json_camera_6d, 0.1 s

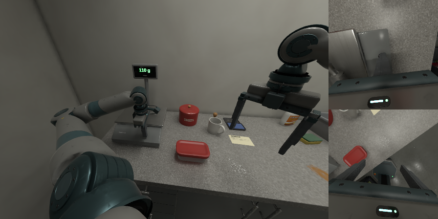R 302 88 365, 0 86 50, 61 40 -68, 128. L -113 149 648, 1 82 58, -13 58 -81, 0. Camera 529, 0 -86 -50
{"right": {"position": [0.302, 0.088, 0.365], "rotation": [0.792, -0.308, 0.528, 0.611, 0.399, -0.684], "gripper": 0.128}, "left": {"position": [-0.113, 0.149, 0.648], "rotation": [0.992, 0.070, -0.107, -0.127, 0.575, -0.808], "gripper": 0.000}}

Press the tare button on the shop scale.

{"right": {"position": [0.302, 0.087, 0.365], "rotation": [0.792, -0.308, 0.527, 0.611, 0.399, -0.684], "gripper": 0.128}, "left": {"position": [-0.113, 0.146, 0.644], "rotation": [0.992, 0.068, -0.108, -0.127, 0.575, -0.808], "gripper": 0.000}}
